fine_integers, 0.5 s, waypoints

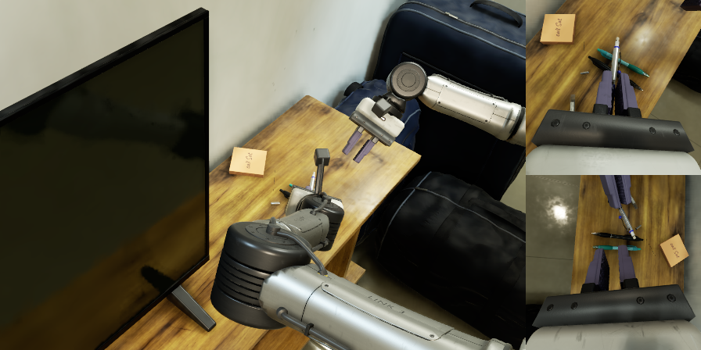R 540 -244 134, 10 75 -66, 92 19 35, 17. L 552 -122 90, 47 -67 -57, -87 -46 -17, 9. Camera 196 563 958, 39 -56 -73, -78 -62 7
54011,-24410,13352,-14660,-20983,-10328,1685,55165,-12193,9007,21036,-13957,12244,921

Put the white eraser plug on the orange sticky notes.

54738,-21636,10490,-14872,-20336,-10719,1685,54299,-12107,9048,17762,-17059,11513,636
